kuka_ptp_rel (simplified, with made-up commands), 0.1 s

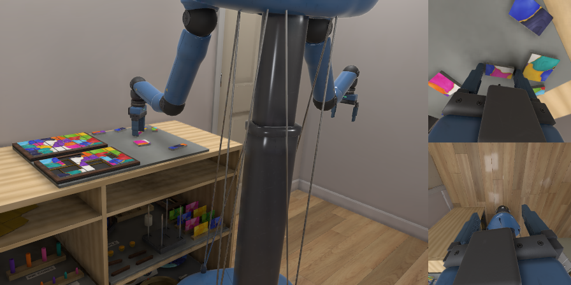R joints 52 30 84 0 -114 0, 403 -624 131, 0 0 -100, -78 -62 0, 94. L joints 21 22 79 0 -101 44, 539 389 29, 0 0 -100, 91 -42 0, 70. Torso joints 727. Base. Camera -1180 497 532, 92 -26 -30, -25 -97 6

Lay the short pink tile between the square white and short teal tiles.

L: GRIP(54.6)
